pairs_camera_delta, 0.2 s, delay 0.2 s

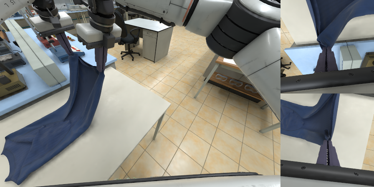R -171 -112 406, -34 54 77, 59 -52 62, 3. L -385 -226 507, -23 42 88, -66 60 -46, 3. Base. Head -3 48. Camera 1333, 0 -67 -74

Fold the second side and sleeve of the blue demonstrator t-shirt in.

R: position x=+25 y=-18 z=+20 rotation rx=+2.1 ry=+0.6 rz=+0.7 grip=+1 | L: position x=+24 y=-18 z=+20 rotation rx=+3.3 ry=+1.2 rz=+0.5 grip=+1 | base forward=+0 left=+0 turn_left=+0.0
